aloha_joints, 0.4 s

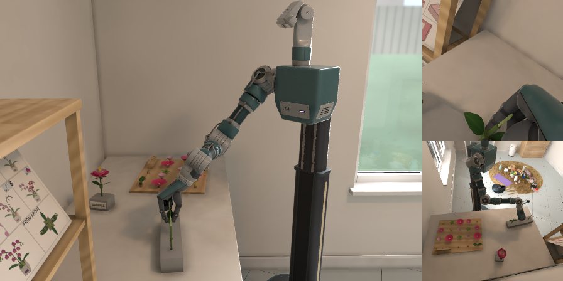R joints 37 15 -41 78 1 -77 77, 658 -94 102, 12 14 -98, 80 -60 1, 1, tips 15 35 124, 16 57 125, 6 45 63, -10 43 56, -22 42 51. Torso joints 817. Base. Camera 1376 856 727, -67 -69 -28, -72 69 0
[0.647, 0.270, -0.722, 1.359, 0.022, -1.352, 1.336, 0.01, 0.015, 0.035, 0.124, 0.016, 0.057, 0.125, 0.006, 0.045, 0.063, -0.010, 0.043, 0.056, -0.022, 0.042, 0.051, 0.817, 0.000, 0.000, 0.000]

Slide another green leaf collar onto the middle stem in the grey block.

[0.647, 0.270, -0.721, 1.360, 0.022, -1.352, 1.336, 0.04, 0.016, 0.032, 0.124, 0.016, 0.059, 0.126, 0.006, 0.045, 0.064, -0.011, 0.042, 0.056, -0.021, 0.041, 0.051, 0.817, 0.000, 0.000, 0.000]
